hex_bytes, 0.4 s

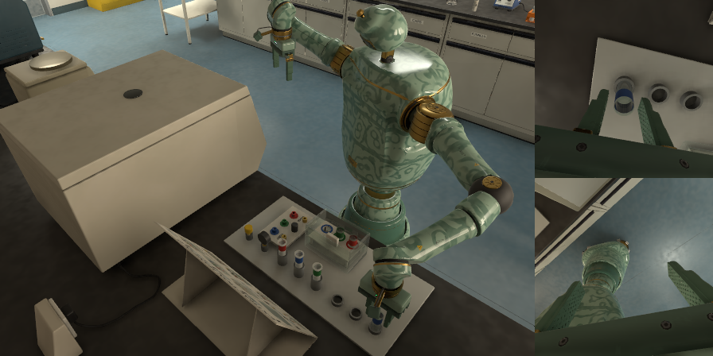R 33 628 1356, 0 100 0, -36 0 93, 110. L 247 915 547, 1 100 0, -72 1 69, 40. Base. Camera 990, -2 64 77, 100 3 0

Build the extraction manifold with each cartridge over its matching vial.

8008008008008008000007FE800808800800800D39800800800
